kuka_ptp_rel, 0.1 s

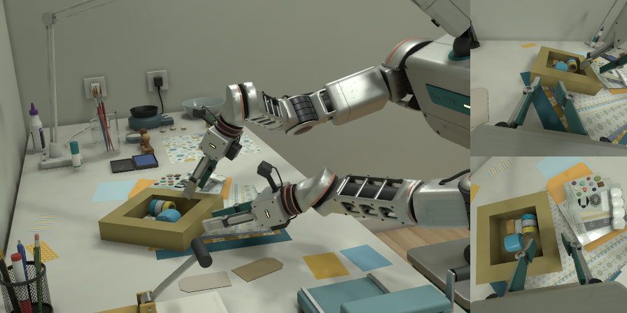R joints 98 8 -56 70 81 -139 -50, 820 -169 75, 42 -33 -85, -62 -79 0, 63. L joints 105 33 -96 97 24 -33 -99, 815 23 63, 74 -58 -34, -61 -79 0, 40. Torso joints 124. Camera 1069 1206 605, -24 -92 -31, -96 27 -6

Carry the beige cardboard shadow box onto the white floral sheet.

R: PTP_REL {A1 -0.49, A2 0.22, A3 -0.31, A4 -0.12, A5 -0.98, A6 1.30, A7 -0.74}
L: PTP_REL {A1 -0.75, A2 -0.78, A3 0.14, A4 -1.36, A5 -0.91, A6 0.66, A7 0.00}
